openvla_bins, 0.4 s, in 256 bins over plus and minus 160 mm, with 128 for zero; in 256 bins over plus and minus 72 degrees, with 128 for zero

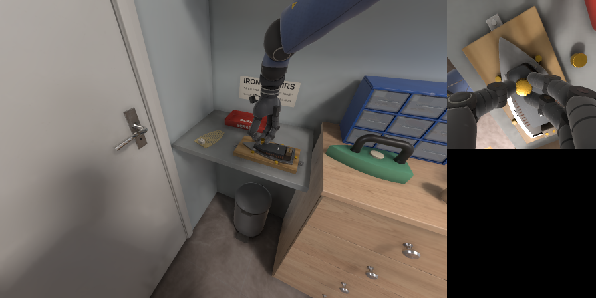R 155 -41 652, 0 79 61, 84 -34 43, 12, tips 0 -18 176, 15 18 178, -15 15 177. Base. Camera 1301, 0 -79 -62

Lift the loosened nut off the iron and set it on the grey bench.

129 126 126 128 117 119 0 128 128 128 128 128 128 128 128 128 128 128 128
